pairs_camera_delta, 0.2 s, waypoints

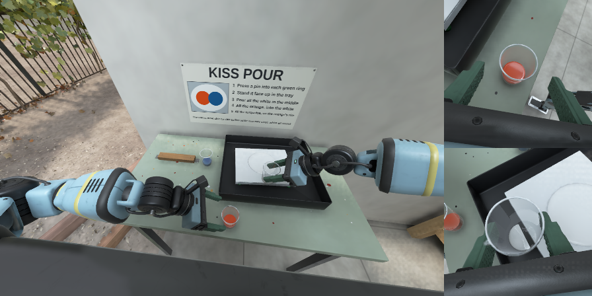R 173 89 540, -65 28 70, 40 -66 63, 54. L -10 205 473, 71 44 55, 13 68 -72, 85. Base. Head 6 44. Camera 579, 0 -72 -69

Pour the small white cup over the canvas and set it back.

R: position x=-11 y=+44 z=-44 rotation rx=-1.0 ry=-6.1 rz=-5.9 grip=-2 | L: position x=+0 y=+0 z=+0 rotation rx=-0.1 ry=+0.0 rz=+0.0 | base forward=+0 left=+0 turn_left=+0.0 | head pan=+0.1 tilt=+0.0
